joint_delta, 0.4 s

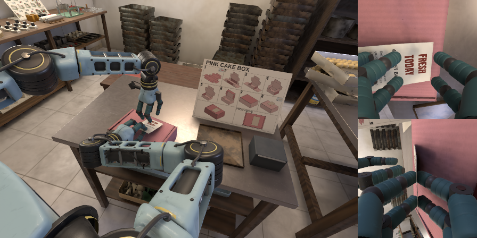R joints 72 15 -104 112 1 -105 -74, 498 -14 961, 92 -14 -36, -36 5 -93, 0, tips 19 -7 130, 19 5 130, -19 5 131, -19 -5 131. L joints 100 -8 -114 40 -64 82 36, 573 -20 979, -1 0 -100, 99 -14 -1, 39, tips 19 27 132, 19 -27 131, -19 -27 131, -19 27 131. Torso joints 708. Base. Camera 76 -277 1447, 73 19 -66, 32 -94 8

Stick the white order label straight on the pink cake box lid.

R496515539510563524477500t500509496i500483491m500476485r500526483 L453476486474484464502500t500500500i500501500m500500500r500499500 B500500500
